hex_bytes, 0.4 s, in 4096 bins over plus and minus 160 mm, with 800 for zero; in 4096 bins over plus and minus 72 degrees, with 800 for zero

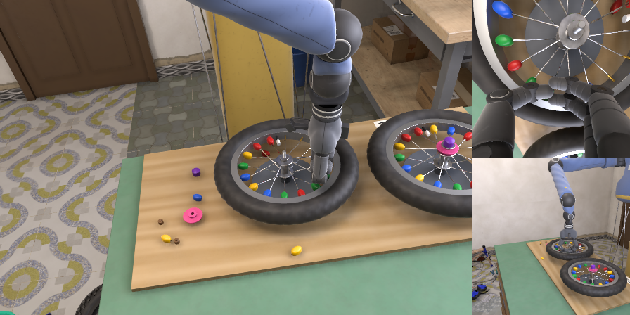R 119 707 700, -5 100 2, 24 -1 97, 0, tips 0 -8 156, 15 5 159, -15 5 157. Camera 789, -8 67 74, 99 11 0

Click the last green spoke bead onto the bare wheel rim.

7FD80083C800800800FFF800800800800800800800800800
